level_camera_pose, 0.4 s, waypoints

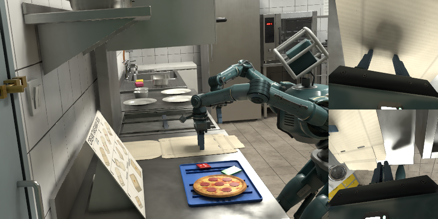R 250 509 1975, 2 94 -35, -4 35 94, 7. L 132 560 1755, -1 100 1, -5 -1 100, 56. Base. Camera 575, -1 21 98, 100 7 0
R563627744502594465496535594007 L533640689499600501495499600056 B500500500

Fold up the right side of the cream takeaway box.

R564628745502593463496537593011 L533641689499600500494500600056
